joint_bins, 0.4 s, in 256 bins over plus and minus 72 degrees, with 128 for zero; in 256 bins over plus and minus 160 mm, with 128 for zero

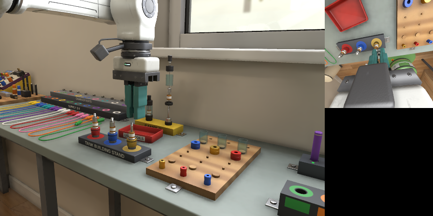R joints -96 59 91 90 -59 -90 2, 660 324 106, -1 0 -100, 7 -100 0, 11. Torso joints 505. Base. Camera 277 -80 246, 74 63 -23, 65 -76 2

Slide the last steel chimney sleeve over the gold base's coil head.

127 128 128 126 128 129 131 23 128 128 128 128
